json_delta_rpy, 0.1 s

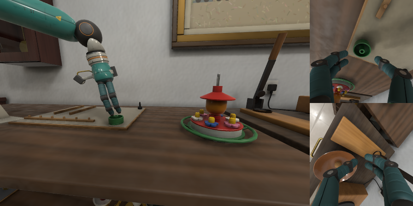R 694 -243 160, 25 31 -92, 37 85 39, 15, tips 0 -17 145, 12 16 147, -12 16 147. L 404 352 67, 19 -18 -96, 68 73 -1, 63, tips 0 40 145, 12 -39 146, -12 -39 146. Base. Head 31 10. Camera 172 48 144, 84 51 -17, 52 -85 0

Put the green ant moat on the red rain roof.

{"left": {"position": {"x": -1.5, "y": 1.6, "z": 0.3}}}
